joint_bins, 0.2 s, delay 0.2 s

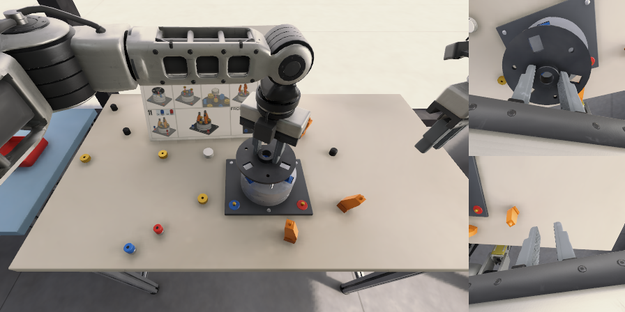R joints 94 78 -90 112 -88 94 17, 380 -367 192, 0 0 -100, 29 -96 0, 22. L joints 88 2 -93 85 88 -87 52, 402 -69 138, 0 0 -100, -51 -86 0, 34. Torso joints 472. Base. Head 0 52. Camera 116 0 489, 62 0 -78, 0 -100 0

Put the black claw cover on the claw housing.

128 128 128 128 128 128 128 51 128 127 128 127 128 128 128 0 128 128 128 128 128 128
